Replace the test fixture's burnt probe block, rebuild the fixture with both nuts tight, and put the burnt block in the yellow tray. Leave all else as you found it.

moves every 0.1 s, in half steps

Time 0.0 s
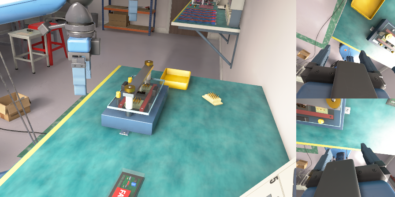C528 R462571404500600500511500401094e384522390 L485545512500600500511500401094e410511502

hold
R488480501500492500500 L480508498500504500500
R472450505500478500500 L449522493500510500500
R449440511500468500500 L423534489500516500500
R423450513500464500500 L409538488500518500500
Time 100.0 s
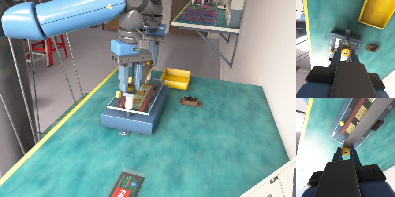C528 R492573408499600500590501544027e415528393 L504573463500600500597500477029e435528500

R500498500499610498500 L501500502500608500500
R500498500501610497500 L501500502500610500500
R500498500501610497500 L503500501502610499500
R500498500499610498500 L503500501502610499500
R500498500499608498500 L503500501500608500500
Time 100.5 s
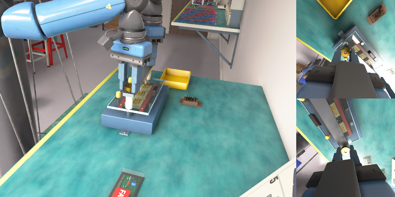C528 R492573408500600500584500445027e415528393 L504573463500600500530500404029e435528500

R500498500499608498500 L503500501500610500500
R500498500499610498500 L502500499499610498500
R500498500499610498500 L502500499499610498500
R500498500499610498500 L502500499500610500500
R500498500499608498500 L502500499500608500500
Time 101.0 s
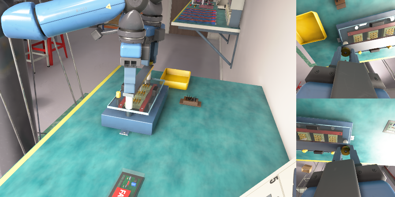C528 R492573408500600500496500400027e415528393 L504573463500600500433500426029e435528500

R502498499499608498500 L502500499499608498500
R502498499499610498500 L502500499499610498500
R502498499499610498500 L502500499500610500500
R502498499499610498500 L502500499500610500500
R502498499501610497500 L501500497500610500500
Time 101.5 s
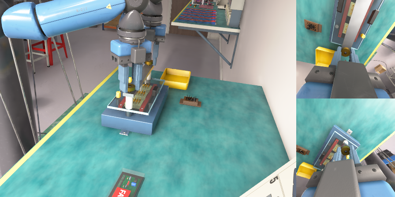C528 R492574408500600500412500453027e415528393 L504574463500600500402500520029e435528501

R500498500501610497500 L501500497500610500500
R500498500499610498500 L501500497500608500500
R500498500499608498500 L499500498500608500500
R500498500499608498500 L499500498500610500500
R500498500499610498500 L499500498500610500500
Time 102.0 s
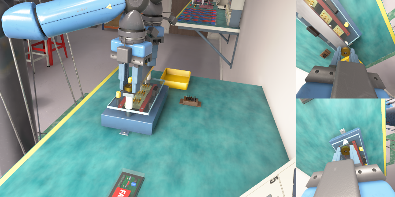C528 R492574408499600500409499542027e415528393 L505574463500600500457500590028e435528501

R500498500499610498500 L499500498500608500500
R500498500499600498515 L499500498500600500514
R500498500499562498500 L500500500500564500500
R500498500499524498500 L500500500500524500500
hold
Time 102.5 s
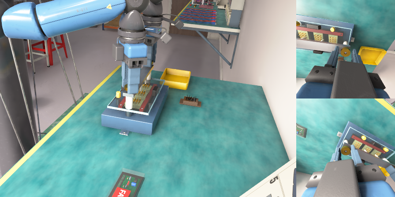C528 R492573408500600500458500591041e415528393 L505574463500600500526500597042e435528500

L498500501500500500500
hold
hold
hold
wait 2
R499500498500454500500 L500500500500454500500
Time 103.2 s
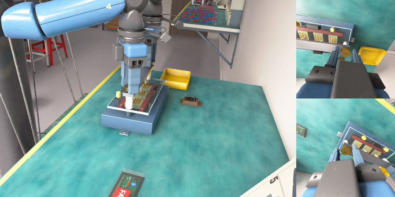C528 R492573408500600500454500589042e415528393 L504574463500600500521500598042e435528501

R500500500500408500500 L500500500500408500500
R500498500500392500500 L500498500500392500500
R500498500500392500500 L500498500500392500500
R500500500498392501500 L500500500500392500500
R500500500498390501500 L500500500500390500500
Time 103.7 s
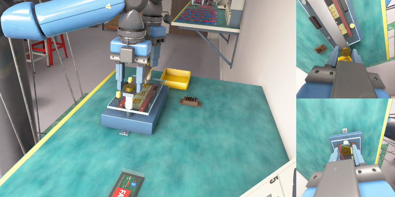C528 R492573408500600500400500508042e415528393 L504574463500600500428500570043e435528501

R500500500501390502500 L500500500500390500500
R500500500501390502500 L500500500500390500500
R500500500500390500500 L500500500500392500500
R500498500500392500500 L500498500500392500500
R498498501498392501500 L500498500500390500500
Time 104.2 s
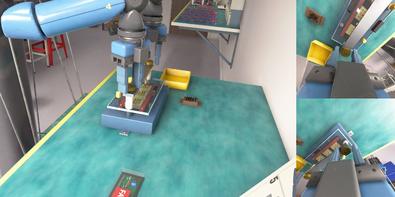C528 R492573408500600500443500418042e415528393 L504574463500600500404500474043e435528500

R500500500498390501500 L499500498500390500500
R500500500500390500500 L500500500500390500500
R500500500500392500500 L500500500500390500500
R500500500500392500500 L500498500500392500500
R500500500498390501500 L500500500500392500500
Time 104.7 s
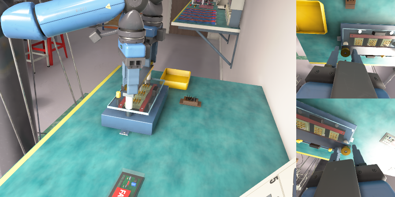C528 R492573408500600500541500409042e415528393 L504574463500600501473500404043e435528500

R500498500498390501500 L500500500499390498500
R500498500501390502500 L500500500500390500500
R500500500501390502500 L500498500500392500500
R500500500500392500500 L500498500500392500500
R500500500500392500500 L500500500500390500500
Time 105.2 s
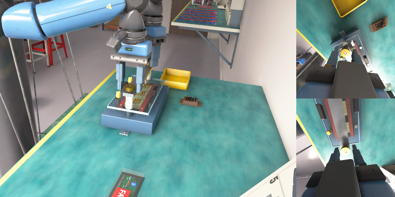C528 R493573408500600500599500489042e415528393 L505574463500600501570501428043e436528500

R498500501498390501500 L500500500500390500500
R498500501500390500500 L500500500499390498500
R500498500500392500500 L500500500499392498500
R499498498500392500500 L498500501500392500500
R500500500500390500500 L498498501500390500500
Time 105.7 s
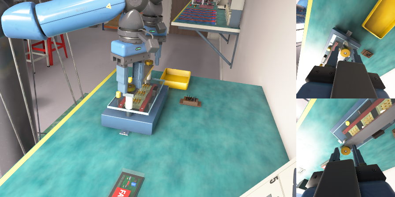C528 R492573408500600500568500573042e415528393 L504574463500600500599500513043e435528500

R500500500500392500500 L500498500500392500500
R500500500500400500460 L499500498500400500460
R500500500500436500460 L500500500500436500460
R500500500500476500460 L500500500500476500460
hold
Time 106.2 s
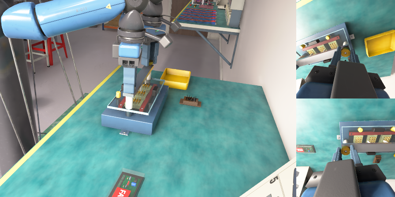C528 R492573408500600500505500600029e415528393 L504574463500600500567500574029e435528500

R500498500500500500471 L500500500500500500471
hold
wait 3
R500500500500546500500 L500500500500546500500
R500500500500592500500 L500500500500594500500
R500500500500608500500 L500500500500608500500
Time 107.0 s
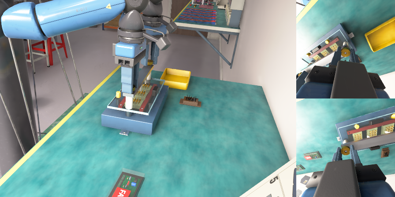C528 R492573408500600500538500593029e415528393 L504574463500600500588500547029e435528500

R500500500500610500500 L500500500500608500500
R500500500499610498500 L500500500500610500500
R500500500499608498500 L500500500500610500500
R500500500500610500500 L500500500500610500500
R500500500502610499500 L500500500500608500500
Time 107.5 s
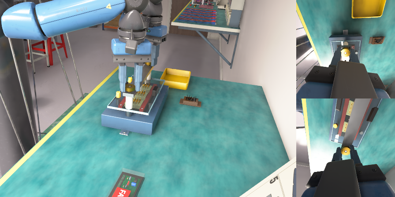C528 R492573408500600500599501515029e415528393 L504574463500600500585500448029e435528501

R500500500501610497500 L502500499500608500500
R500500500499610498500 L502500499500610500500
R500500500499608498500 L502500499500610500500
R500500500501608497500 L502500499500610500500
R500500500501610497500 L502500499500610500500
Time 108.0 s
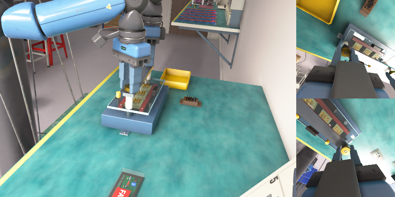C528 R492574408500600500563500423029e415528393 L504574463500600500499500400029e435528501

R500500500500610500500 L502500499500610500500
R500500500500610500500 L502500499500608500500
R500500500500610500500 L502500499500608500500
R500500500500608500500 L502500499500610500500
R500500500499608498500 L502500499500610500500
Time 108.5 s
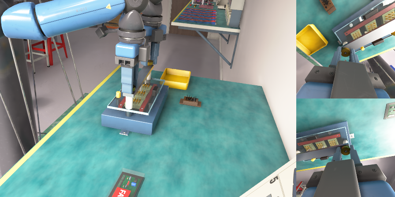C528 R492574408500600500466500406029e415528393 L504574463500600500413500450029e435528501

R500500500499610498500 L502500499500610500500
R500500500502610499500 L502500499500610500500
R500500500502610499500 L502500499500610500500
R500500500500610500500 L502500499500608500500
R500500500499610498500 L502500499500608500500
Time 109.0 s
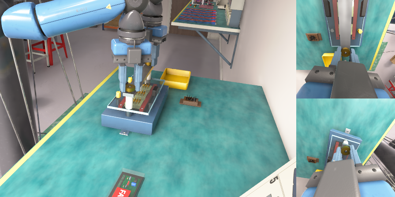C528 R492574408500600500402500482029e415528393 L504574463500600500413500549029e435528500

R500500500499608498500 L502500499500610500500
R500500500501608497500 L500500500500610500500
R500500500501610497500 L500500500500610500500
R500500500501610497500 L500500500500608500500
R500500500499600498513 L500500500500600500513
